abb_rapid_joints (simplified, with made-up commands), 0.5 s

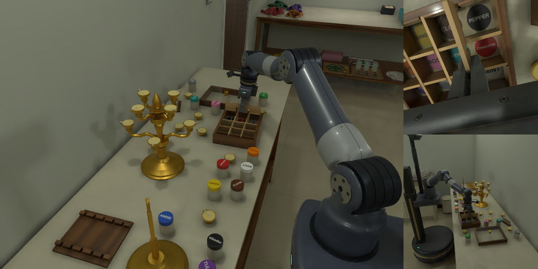R joints 58 71 31 5 75 -60, 426 -559 90, 10 0 -99, 0 -100 0, 4. Torso joints 507. Base. Camera 263 566 729, 24 -79 -57, -96 -29 0
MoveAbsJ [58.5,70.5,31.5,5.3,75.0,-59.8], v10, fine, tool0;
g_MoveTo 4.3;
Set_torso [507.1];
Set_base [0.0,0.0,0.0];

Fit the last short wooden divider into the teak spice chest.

MoveAbsJ [58.4,71.9,32.3,5.4,72.4,-60.0], v40, fine, tool0;
g_MoveTo 0.3;
Set_base [-0.1,-0.1,0.0];
